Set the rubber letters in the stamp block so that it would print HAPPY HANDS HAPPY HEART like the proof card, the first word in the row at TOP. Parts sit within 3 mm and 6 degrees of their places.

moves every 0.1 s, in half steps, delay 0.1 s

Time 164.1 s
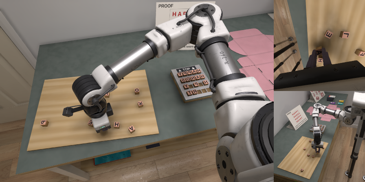C556 R470638304500600500460500592019e548562348

R599480548500504500500
R612494553500506500500
R612498553501506498500
R612500553501506498500
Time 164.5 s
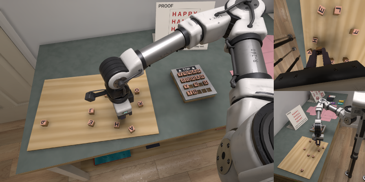C556 R489632313499600500463500593019e574557345

R612500553500506500500
R612500553500506500500
R612500553e617498418
R612500553501504498500e604500412
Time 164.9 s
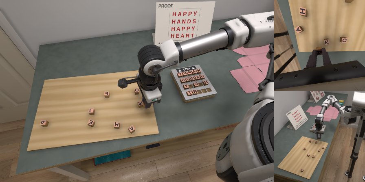C556 R512632325499600500467500594019e602555332

R611500555501506498500
R613500556501506498500
R613502556500506500500
R612502553500506500500
